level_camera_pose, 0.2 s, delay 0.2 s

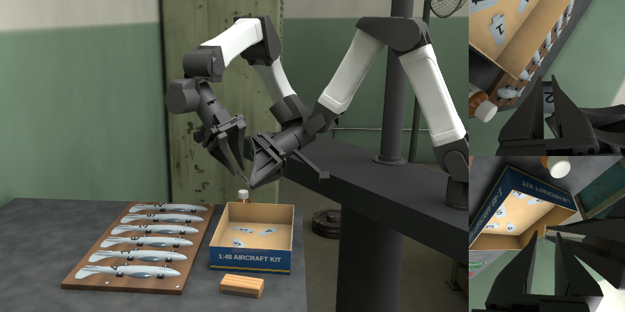R 2 332 1044, 51 77 -39, 83 -31 47, 21. L 41 359 1012, -81 37 -46, -3 -81 -59, 11. Camera 458, 0 28 96, 100 1 0
R501583511551577461583469547021 L510590503419537454497419441011

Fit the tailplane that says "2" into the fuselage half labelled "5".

R501584510550577461583469546022 L510590503419537454497419441009
